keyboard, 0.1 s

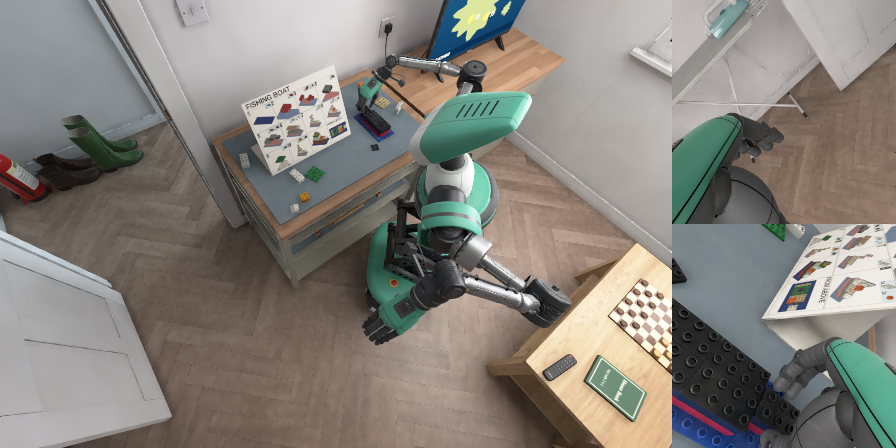R 185 986 1136, -5 100 8, -80 1 -59, 37, tips 15 20 124, 23 71 125, 6 72 125, -10 40 60, -22 40 55. L 162 789 148, 0 100 -1, 87 0 49, 96, tips 15 12 123, 21 -106 124, 4 -106 125, -13 -107 122, -28 -104 102. Base. Camera 1054, 4 88 46, 100 -4 0

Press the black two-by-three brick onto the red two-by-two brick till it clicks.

R> r7 w1 k2 l1 x1 thumb 0 0 1 little 1 -1 3
